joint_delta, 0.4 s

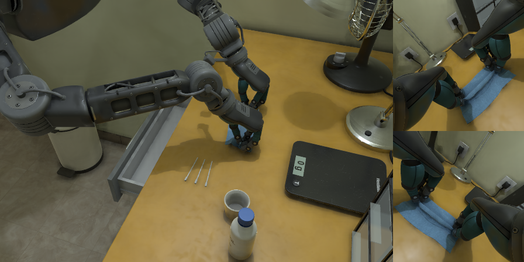R joints 68 28 -71 77 55 -58 26, 680 -89 917, -1 3 -100, 92 39 0, 0, tips 15 38 125, 22 50 126, 4 49 126, -13 47 122. L joints 59 17 -61 83 27 -80 58, 648 33 920, 1 -4 -100, -100 -5 -1, 0, tips 14 -37 125, 22 -50 125, 5 -46 125, -12 -47 122. Torso joints 332. Base. Camera 865 -679 1561, -34 62 -71, 88 48 0

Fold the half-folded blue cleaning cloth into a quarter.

R522494520489542475467500t501514495i499491496m501496498r500500500 L525487520488515468497500t502484494i498509496m500501499r500500500
